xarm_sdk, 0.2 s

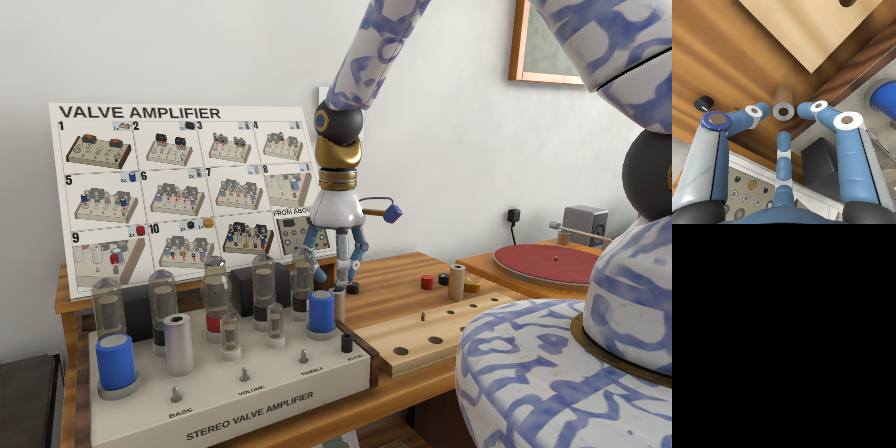R 488 127 892, 1 0 -100, -18 98 0, 37, tips 0 -26 147, 23 13 147, -23 13 147. Base. Camera -84 456 1151, 84 -48 -25, -49 -87 1
arm.set_servo_cartesian([488.4, 126.5, 891.8, -179.8, 0.4, -169.4])
arm.set_gripper_position(219)
arm.move_thumb(0.0, -26.3, 146.7)
arm.move_index(22.8, 13.1, 146.7)
arm.move_middle(-22.8, 13.3, 146.6)
base.move(0.0, 0.0, 0.0)

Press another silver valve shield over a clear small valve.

arm.set_servo_cartesian([488.6, 126.8, 891.0, -179.8, 0.5, -169.4])
arm.set_gripper_position(221)
arm.move_index(23.0, 13.1, 146.7)
arm.move_middle(-23.1, 13.4, 146.7)
base.move(0.1, 0.1, 0.0)
